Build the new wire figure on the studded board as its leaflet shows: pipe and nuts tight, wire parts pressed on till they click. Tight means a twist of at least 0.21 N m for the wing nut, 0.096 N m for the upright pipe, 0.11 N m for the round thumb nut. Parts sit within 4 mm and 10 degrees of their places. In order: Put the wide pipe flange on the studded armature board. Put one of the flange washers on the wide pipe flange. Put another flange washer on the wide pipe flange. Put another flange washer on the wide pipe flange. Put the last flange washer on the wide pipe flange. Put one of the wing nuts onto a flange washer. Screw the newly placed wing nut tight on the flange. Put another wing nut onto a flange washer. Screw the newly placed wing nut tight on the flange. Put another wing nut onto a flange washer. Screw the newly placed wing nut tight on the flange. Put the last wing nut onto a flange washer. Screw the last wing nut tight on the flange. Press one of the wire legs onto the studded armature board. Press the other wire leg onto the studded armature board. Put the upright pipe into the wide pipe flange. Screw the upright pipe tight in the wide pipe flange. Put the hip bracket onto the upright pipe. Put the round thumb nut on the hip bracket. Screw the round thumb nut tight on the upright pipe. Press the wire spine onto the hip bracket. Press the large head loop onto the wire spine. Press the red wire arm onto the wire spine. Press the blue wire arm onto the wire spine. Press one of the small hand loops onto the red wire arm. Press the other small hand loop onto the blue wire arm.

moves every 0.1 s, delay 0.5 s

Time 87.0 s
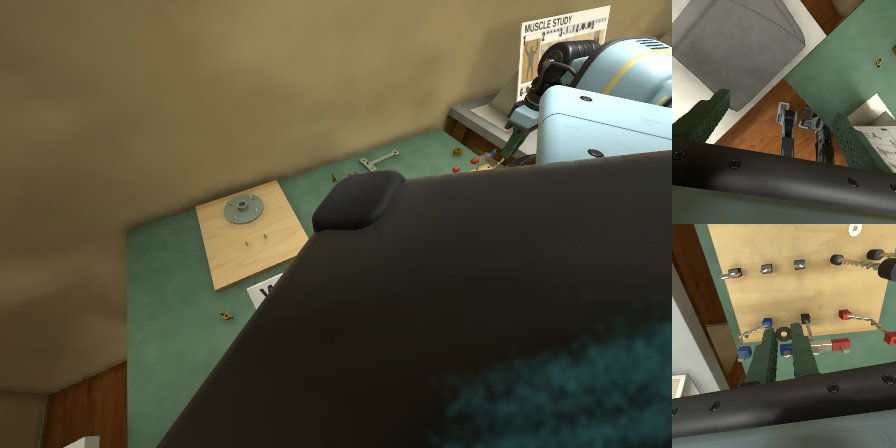C552 R611605389501600501419501442016e618546312 L432543205477597512547500588110e405524141 E438552

R447495495500476500500e490499519
R446496495499475501500e488499522
R446498495499476501500e485500525
R446498495500476500500e484500525
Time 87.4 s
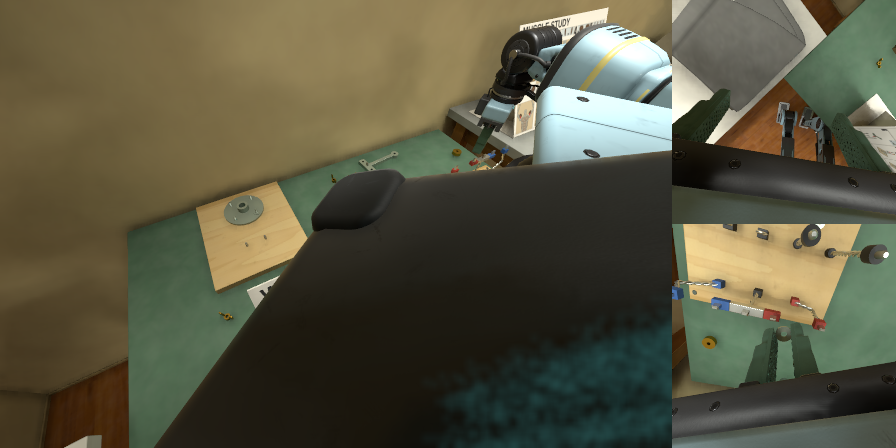C552 R588600387500600500444501417016e617545314 L432545205477597512547500588110e405525141 E438552

R447499494500476500500e480499527
R447500494500476500500e478500528
R447501495500476500500e475501529
R446501495500476501500e470499530
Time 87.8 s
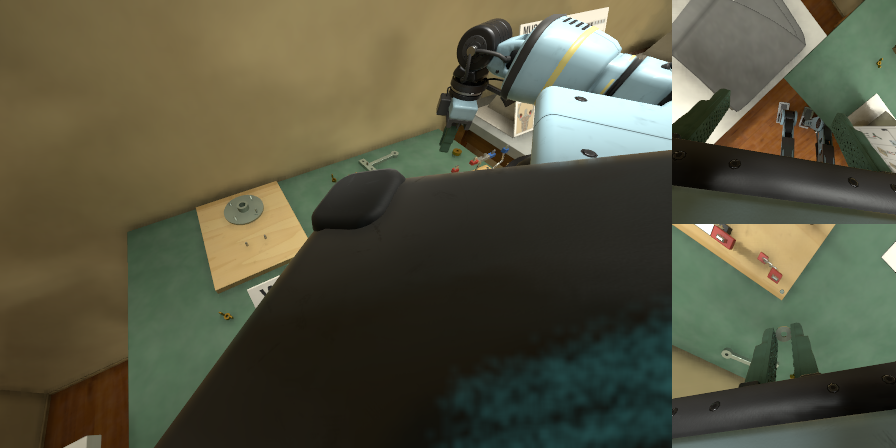C552 R564598385500600500479500402016e612544323 L432544205477597512547500588110e405525141 E438552

R446503495499476500500e467500530
R447503495500476500500
R447503495500475501500
R447504494500475501500
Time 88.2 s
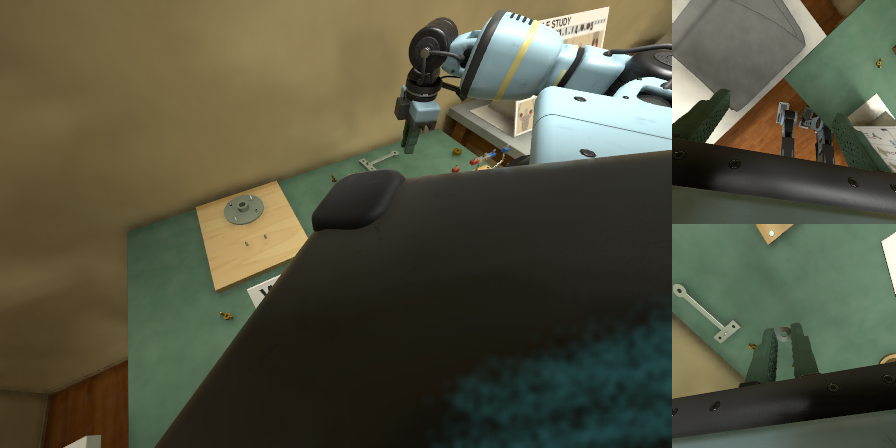C552 R540597382501600501516501401016e604544335 L432544205477597512547500588110e405525141 E438552

R446505494500476500500
R446506495500476500500
R447507495500476500500
R447507495500476500500
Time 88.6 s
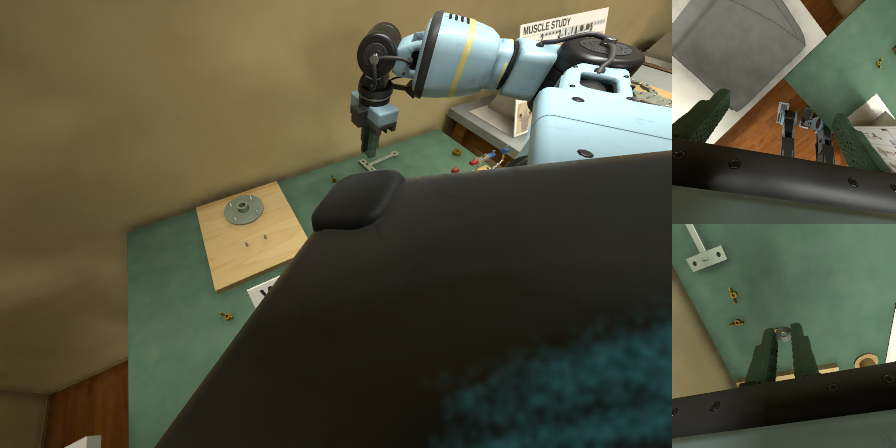C552 R517598380501600500551500414016e589544349 L432544205477597512547500588110e405524141 E438552

R447508495500476501500e450500511
R448510495500476501500
R447510495501475501500
R447512494500475500500
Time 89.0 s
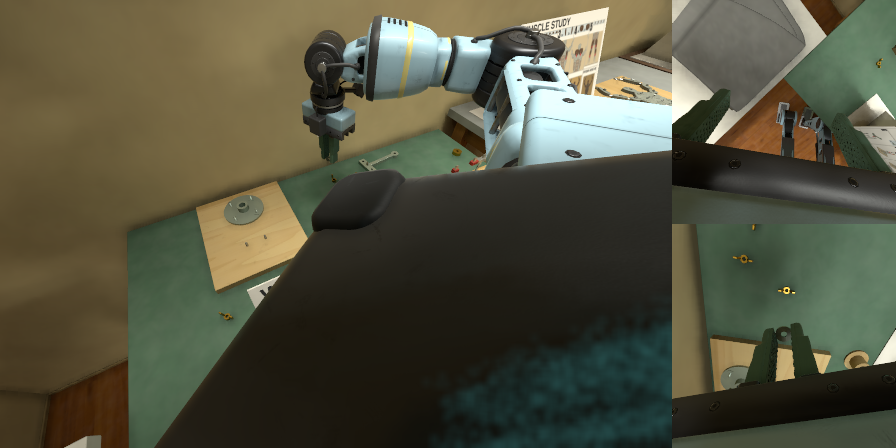C552 R493601378501600500580499439016e570544359 L432544205477597512547500588110e405524141 E438552

R449514495500476500500
R449516495500476501500
R450519495500476501500
R451522495501476501500
